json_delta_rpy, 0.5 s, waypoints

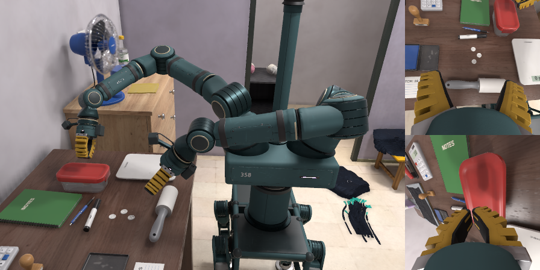R 186 -675 121, 58 -2 -81, -81 3 -58, 2. L 379 -382 178, -11 -63 -77, -99 17 0, 80. Camera 1094 -214 691, -88 -5 -46, -6 100 1

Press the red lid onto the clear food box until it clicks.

{"right": {"position": {"x": -55.9, "y": 13.2, "z": -22.1}, "rotation": {"roll": -0.5, "pitch": -15.0, "yaw": 1.7}, "grip": 0.48}, "left": {"position": {"x": 0.2, "y": 0.0, "z": -0.2}}}
